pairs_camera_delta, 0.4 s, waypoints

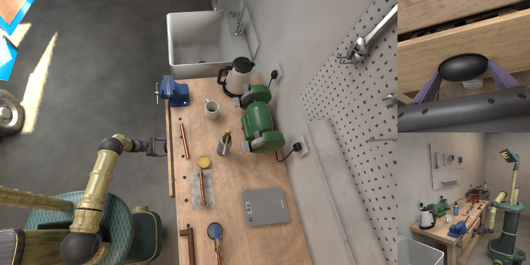R -210 94 1334, 93 6 36, 11 90 -41, 92. Camera 1293, 2 -41 -91

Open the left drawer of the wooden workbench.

position x=-135 y=+11 z=-8 rotation rx=-0.2 ry=-0.2 rz=+0.1 grip=-10
